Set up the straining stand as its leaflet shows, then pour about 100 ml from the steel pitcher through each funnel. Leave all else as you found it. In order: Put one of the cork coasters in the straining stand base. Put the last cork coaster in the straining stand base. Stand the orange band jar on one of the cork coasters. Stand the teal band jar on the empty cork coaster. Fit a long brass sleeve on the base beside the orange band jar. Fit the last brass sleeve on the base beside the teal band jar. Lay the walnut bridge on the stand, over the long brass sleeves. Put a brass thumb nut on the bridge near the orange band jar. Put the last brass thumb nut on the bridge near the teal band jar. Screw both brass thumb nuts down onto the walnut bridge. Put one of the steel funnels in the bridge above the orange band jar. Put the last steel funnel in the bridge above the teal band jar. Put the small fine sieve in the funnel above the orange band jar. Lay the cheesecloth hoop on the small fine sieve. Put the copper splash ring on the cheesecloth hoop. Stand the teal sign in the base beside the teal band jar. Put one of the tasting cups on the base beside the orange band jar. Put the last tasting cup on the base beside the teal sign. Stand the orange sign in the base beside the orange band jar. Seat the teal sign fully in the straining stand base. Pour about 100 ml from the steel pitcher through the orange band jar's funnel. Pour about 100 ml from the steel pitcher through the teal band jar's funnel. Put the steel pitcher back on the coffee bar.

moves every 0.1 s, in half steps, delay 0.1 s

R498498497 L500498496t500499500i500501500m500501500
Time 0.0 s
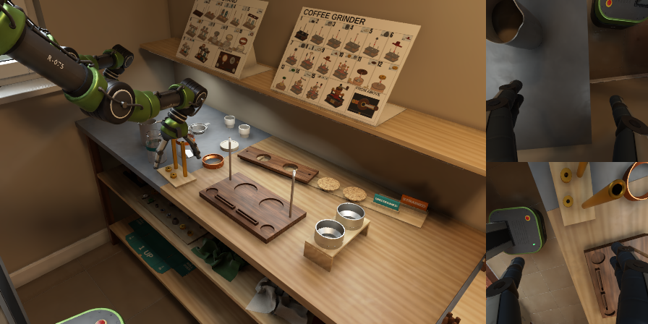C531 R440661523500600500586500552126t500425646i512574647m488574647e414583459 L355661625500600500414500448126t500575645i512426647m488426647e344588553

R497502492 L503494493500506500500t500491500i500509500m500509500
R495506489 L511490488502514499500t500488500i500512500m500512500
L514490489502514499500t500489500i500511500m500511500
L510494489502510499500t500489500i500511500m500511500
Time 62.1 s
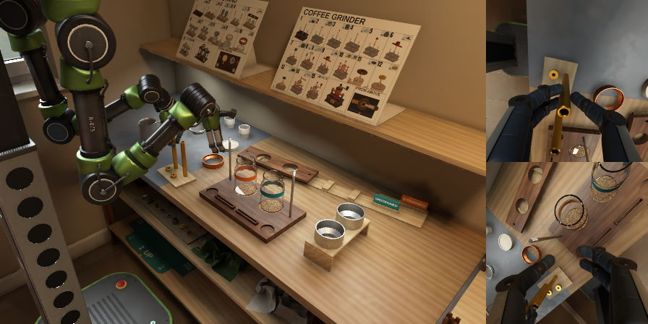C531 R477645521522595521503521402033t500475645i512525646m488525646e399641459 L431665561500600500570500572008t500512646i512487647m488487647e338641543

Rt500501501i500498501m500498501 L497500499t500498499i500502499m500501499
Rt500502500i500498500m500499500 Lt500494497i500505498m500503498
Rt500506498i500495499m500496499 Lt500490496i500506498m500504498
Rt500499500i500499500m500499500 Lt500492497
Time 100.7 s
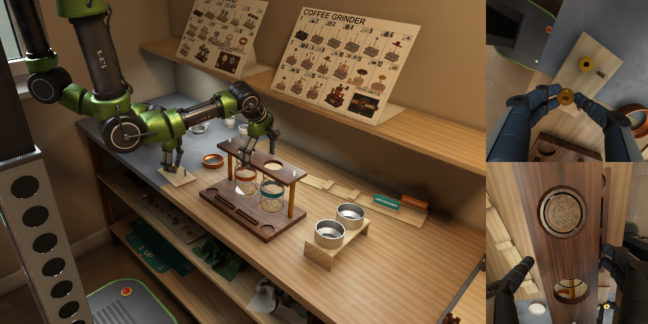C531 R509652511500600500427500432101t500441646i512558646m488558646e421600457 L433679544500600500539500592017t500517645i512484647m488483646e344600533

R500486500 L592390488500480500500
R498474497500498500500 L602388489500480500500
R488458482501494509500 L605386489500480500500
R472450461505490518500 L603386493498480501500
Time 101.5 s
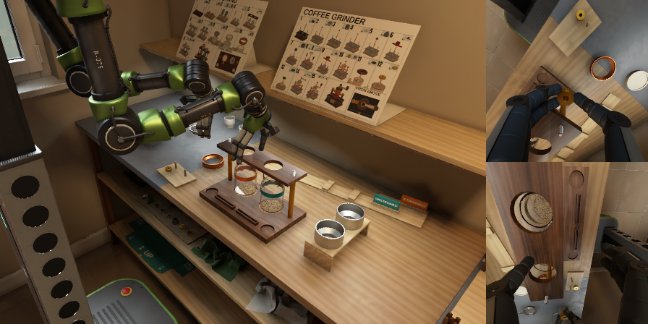C531 R496640498475597504440488421101t500441646i512558646m488558646e419600455 L469640542500600499517501599017t500517645i512484647m488483646e379591531

R354502451515454552500 L598388496497482499500
R349518476515452545500 L595406496499482498500
R347534506514454536500 L570470490501484497500
R350546530513456527500 L541540486502486499500
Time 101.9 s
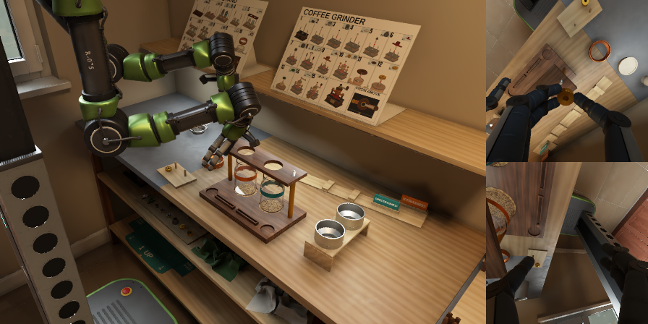C531 R471642492449586501469483407101t500441646i512558646m488558646e410600452 L485624541501600498506502600017t500517645i512484647m488483646e398579530

R358556554511458517500 L511586484503490501500
R368562571512460507500 L497590485503492501500
R381568589512464497500 L499566487503494501500
R393572600511466488500 L508536490502494499500
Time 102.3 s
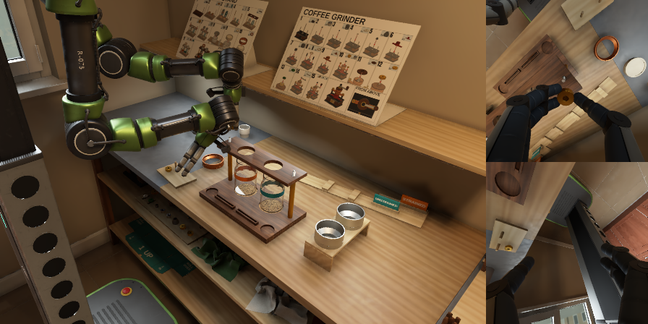C531 R448652503444583493494487401101t500441646i512558646m488558646e403599446 L487639538500600500501500600017t500517645i512484647m488483646e401577528

R411574613510470479500
R423574621512472471500
R437574631515474464500 L500500500
R446572637515474457500
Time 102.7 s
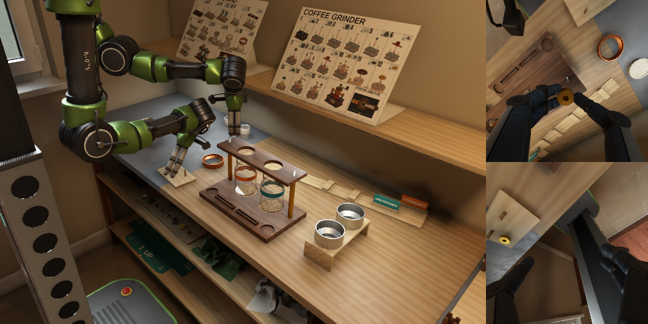C531 R434666522459590489511493401101t500441646i512558646m488558646e407599443 L489641538500600500499500600017t500517645i512484647m488483646e403575528

R458568641518474450500
R465562642520476446500
R467554626522476453500
R466544605520476461500
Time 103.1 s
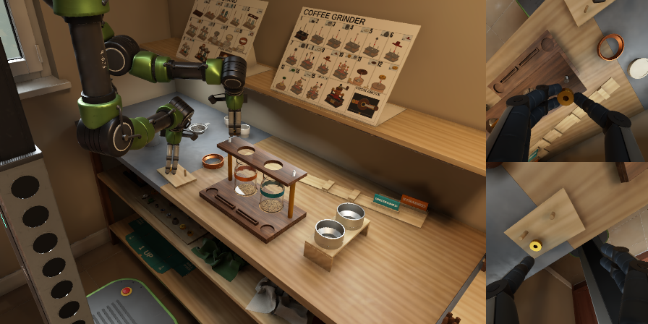C531 R429676543485599493523496403101t500441646i512558646m488558646e414600449 L489641538500600500499500600017t500517645i512484647m488483646e403575528

R467532574514480474500
R470520546509484485500
R479510523
R488504508
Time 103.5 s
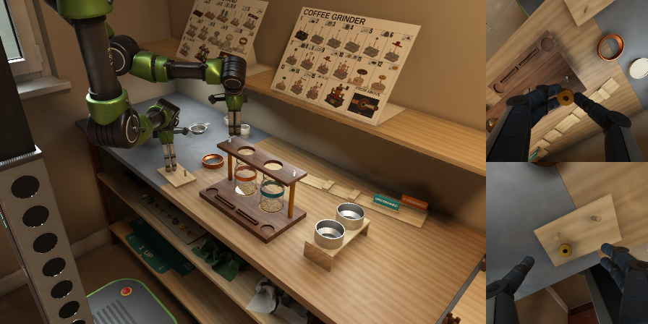C531 R424682556500600499535499406101t500441646i512558646m488558646e416600458 L489641538500600500499500600017t500517645i512484647m488483646e403575528

hold
hold
R498506501t500503500i500495500m500495500
R500516500t500511500i500487500m500488500
R500528500t500511500i500487500m500488500
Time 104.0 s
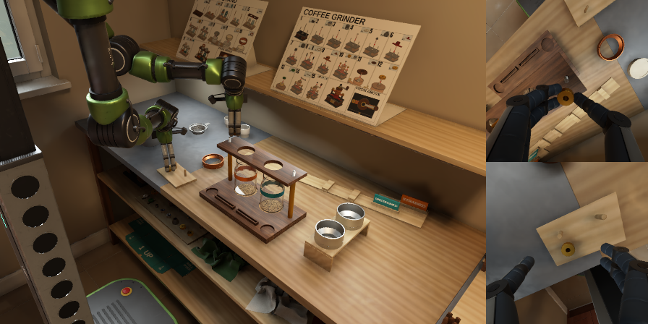C531 R423682556500600500535500406099t500441646i512557646m488557646e416600459 L489641538500600500499500600017t500517645i512484647m488483646e403575528

R500538500503500501500t500511500i500487500m500488500
R497536499t500511500i500488500m500488500
R497528499t500511500i500488500m500488500
R497516499t500511499i500488500m500488500
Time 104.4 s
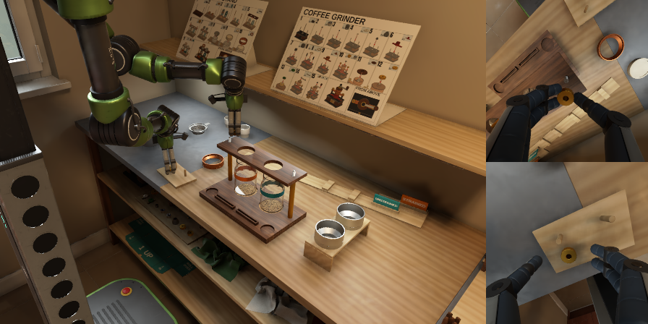C531 R424689556500600501535501406066t500457646i512540646m488540646e416600461 L489641538500600500499500600017t500517645i512484647m488483646e403575528

Rt500512499i500489500m500488500
Rt500505500i500495500m500495500
Rt500505500i500496500m500495500
Rt500501500i500499500m500499500
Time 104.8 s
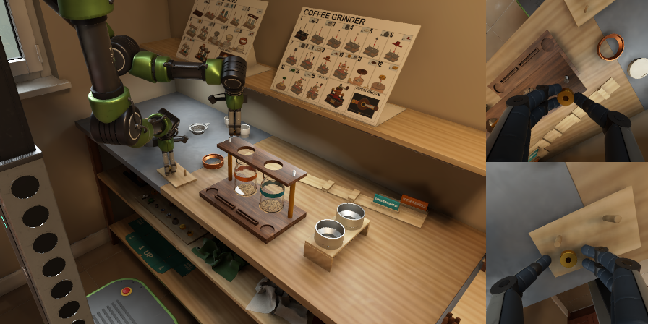C531 R424690556500600501535501406043t500469645i512528647m488529647e417600461 L489641538500600500499500600017t500517645i512484647m488483646e403575528

Rt500505499i500496499m500496499
Rt500501500i500499500m500499500 L496498500
Rt500505499i500496499m500496499 L493498500
Rt500501500i500500501m500499500 L490498499
Rt500505499i500497499m500496499 L487500499501500497500
Rt500499501i500502501m500501501 L484502498
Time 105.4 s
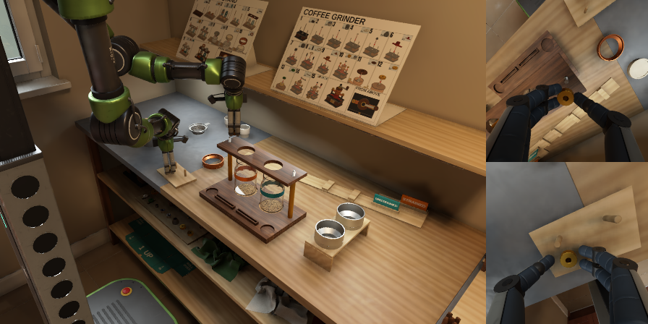C531 R424690556500600501535501406036t500473645i512526646m488526646e417600461 L488641538500600500499500600017t500517645i512484647m488483646e402576528

Rm500502501 L483502499500500496500
L484502498
L484502498500498496500
L486502500
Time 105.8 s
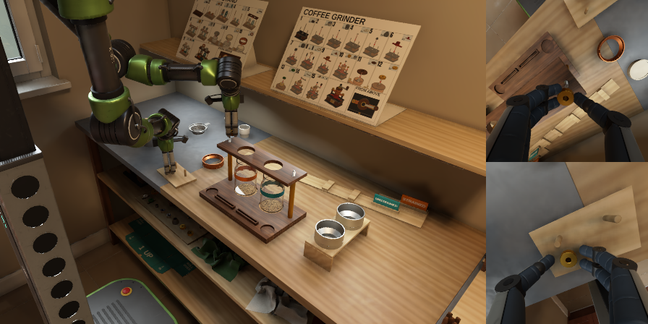C531 R424690556500600501535501406037t500472645i512527647m488527647e417600461 L486641537502600500499500600017t500517645i512484647m488483646e398579528

L486504500
L488508500
L493510500
L497510499
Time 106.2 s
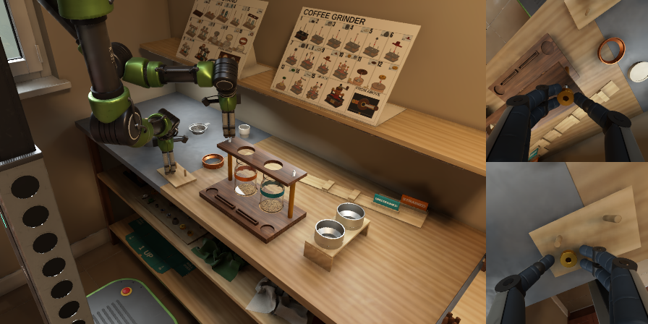C531 R424690556500600501535501406038t500472646i512527647m488527647e417600461 L484642537504600500498500600017t500517645i512484647m488483646e396580528

L497510499
L497510499
L497510499
L497510499
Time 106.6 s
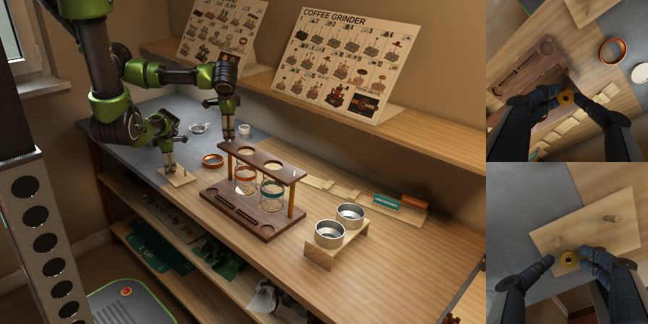C531 R424690556500600501535501406038t500472646i512527647m488527647e417600461 L484645537504600500498500600017t500517645i512484647m488483646e396580528

L497510499t500492498m500509497
hold
hold
hold
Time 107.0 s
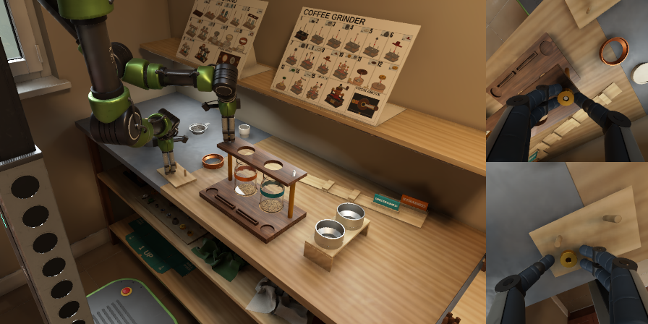C531 R424690556500600501535501406038t500472646i512527647m488527647e417599461 L484646537504600500498500600017t500518645i512484646m488484646e397580528

Rt500503500i500496500m500496500
Rt500512500i500488500m500488500
Rt500512500i500487500m500488500
Rt500506500i500495500m500495500
Rt500504499i500496499m500496499
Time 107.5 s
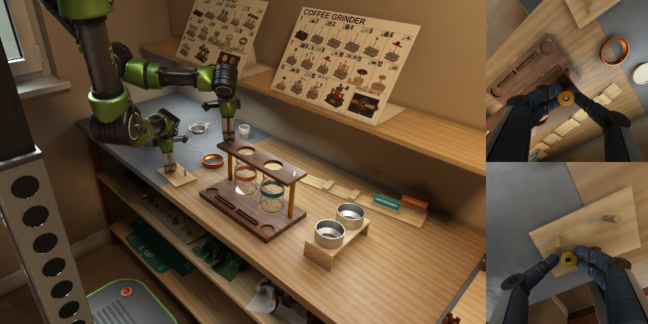C531 R424690556500600501535501406019t500482646i512518647m488518647e417599461 L484646537504600500498500600017t500518645i512484646m488484646e397580528

Rt500508496i500494497m500494497
R498498501t500511495i500492496m500491496
R498488501i500492497m500492497
R499474498m500491498
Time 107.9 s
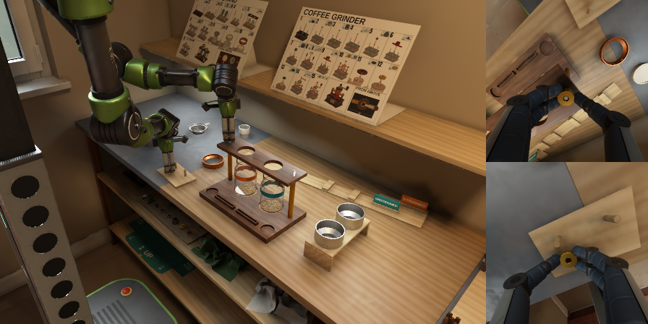C531 R424690556500600501535501406017t500483645i512517646m488517646e417600461 L484646537504600500498500600017t500518645i512484646m488484646e397580528

R505464475499500506500t500509497i500491497m500491497
R512460445496502512500
R527472406495504522500
R539486377496506527500
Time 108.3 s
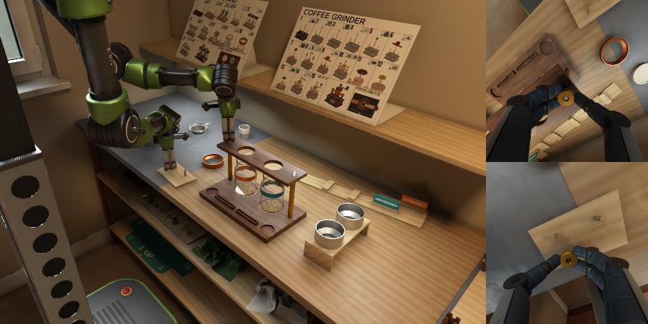C531 R425685551495600500534502406017t500483645i512517646m488517646e415600453 L484646537504600500498500600017t500518645i512484646m488484646e397580528

R553494361495506529500
R560494357496508527500
R570482362495510522500
R578472366495510518500
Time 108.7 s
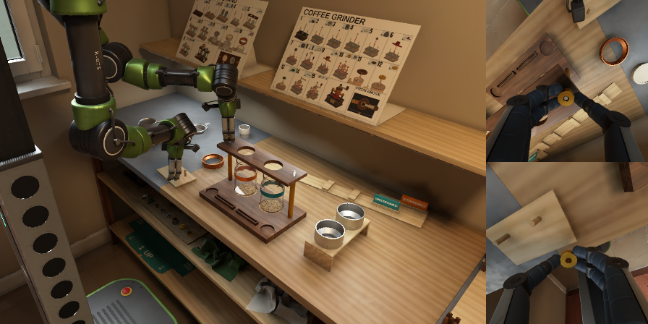C531 R435683527478598498530505405017t500483645i512517646m488517646e407599442 L484646537503600500498500600017t500518645i512484646m488484646e397580528

R588454379494510513500
R593440390493510512500
R601422406493510507500
R604410418493510504500
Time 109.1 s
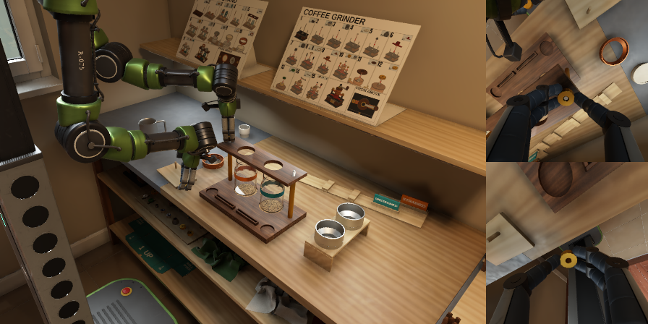C531 R450675506469595498523506403017t500483645i512517646m488517646e402598446 L484646537504600500498500600017t500518645i512484646m488484646e397580528

R609400437493508500500
R611396450491508497500
R615392464491506494500
R617392474493506490500
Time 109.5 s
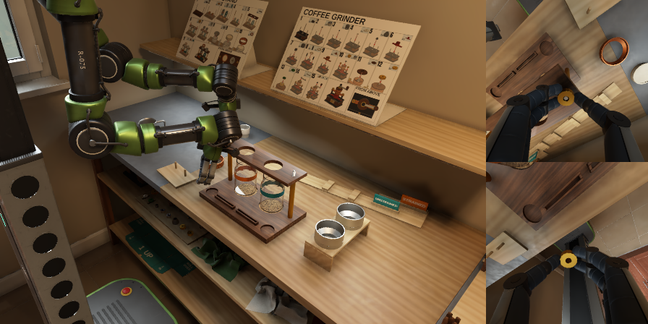C531 R469658496469595497518503402017t500483645i512517646m488517646e409600452 L484646537503600500498500600017t500518645i512484646m488484646e397580528

R622396486496504486500
R624404493498504482500
R632424498499500477500
R641446497503498472500
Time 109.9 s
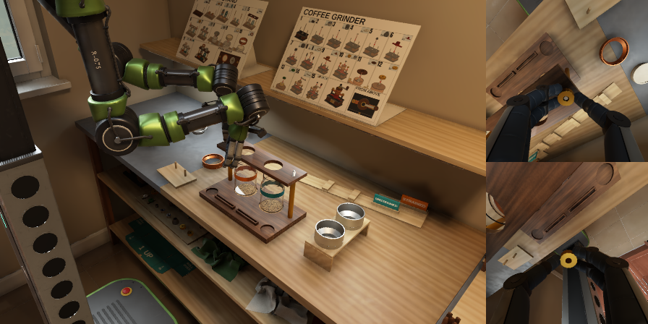C531 R491641493477597496515500401017t500483645i512517646m488517646e426599456 L484646537503600500498500600017t500518645i512484646m488484646e397580528

R642482487505494471500
R638512475507494470500
R621526462505494475500
R600524456504496481500
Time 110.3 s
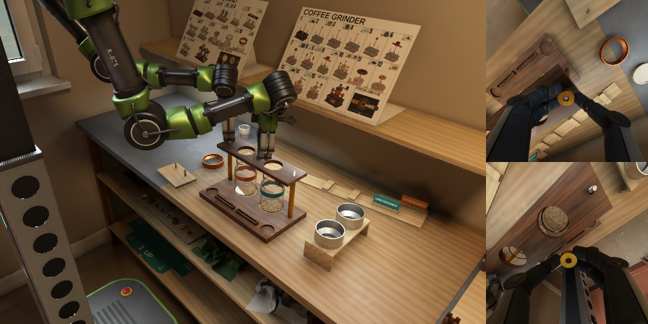C531 R516638491494600499518500402017t500483645i512517646m488517646e440596458 L484646537503600500498500600017t500518645i512484646m488484646e396580528

R572512460
R545502471
R522496483
hold
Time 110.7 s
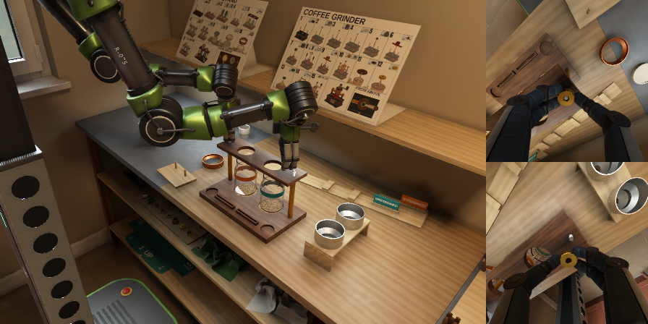C531 R529641485500600501519501402017t500483645i512517646m488517646e447594457 L484646537503600500498500600017t500518645i512484646m488484646e396580528

hold
hold
hold
R500498500
R503498501
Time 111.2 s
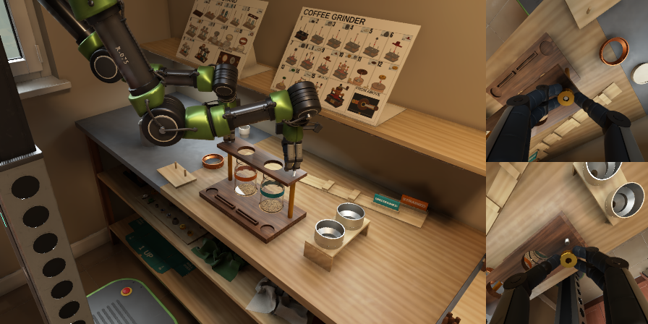C531 R530641484500600500519501402017t500483645i512517646m488517646e447594457 L484646537503600500498500600017t500518645i512484646m488484646e396580528

R506500501
R507500503501502497500
R507502503
R509500503
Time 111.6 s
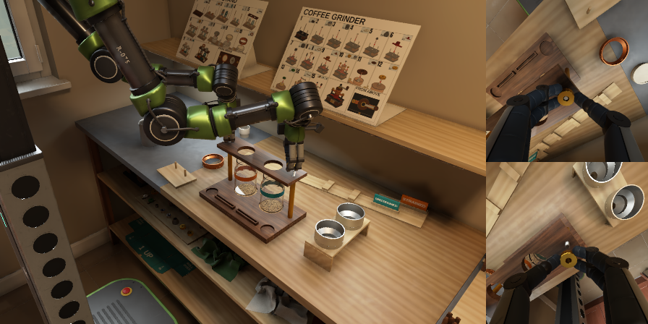C531 R531641484500600501519501402017t500483645i512517646m488517646e448594457 L484646537503600500498500600017t500518645i512484646m488484646e396580528

R509502503
R511500502
R508502502501500497500
R506504501
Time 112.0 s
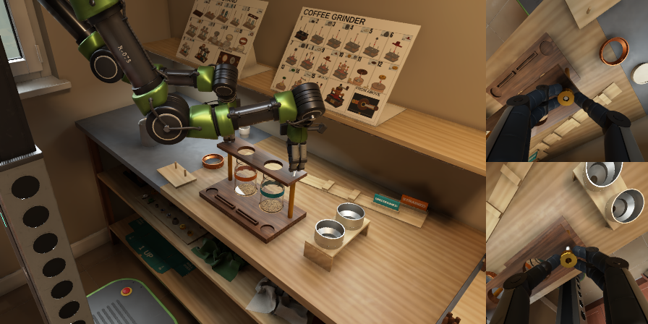C531 R534642485501600501518501402017t500483645i512517646m488517646e450593458 L484646537503600500498500600017t500518645i512484646m488484646e396580528

R503508501
R500510500
R497510499
R496510500
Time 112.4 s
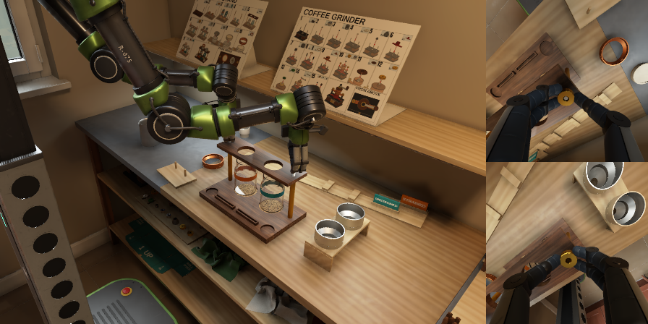C531 R535643485502600501518501402017t500483645i512517646m488517646e451593458 L484646537504600500498500600017t500518645i512484646m488484646e396580528

R497498499 L497498499
hold
R497496499
hold
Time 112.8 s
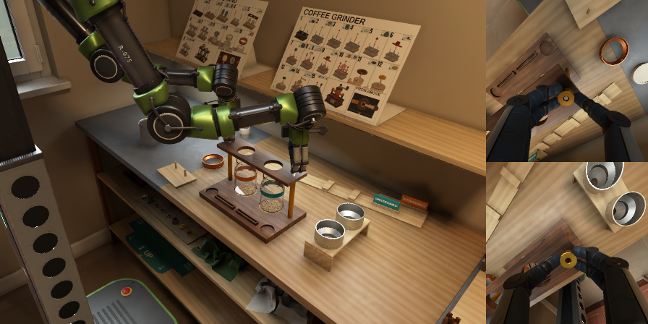C531 R535643485502600501518501402017t500483645i512517646m488516646e451593458 L484646537503600500498500600017t500518645i512484646m488484646e397580528

hold
hold
R490490499
R482484498
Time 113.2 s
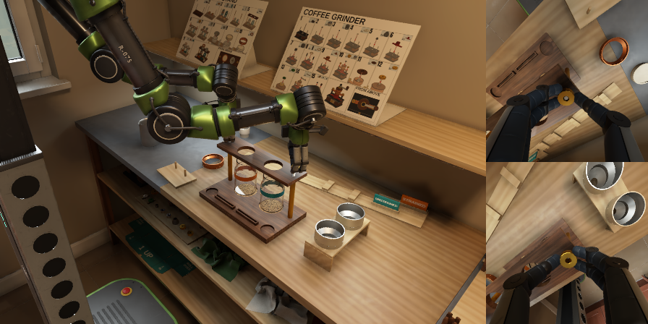C531 R535643485502600501518501402017t500483645i512517646m488517646e450593458 L484646537503600500498500600017t500518645i512484646m488484646e397580528

R473482496
R471484495 Lt500490496i500507497m500508497
R479490497i500492498m500491497
R487494499
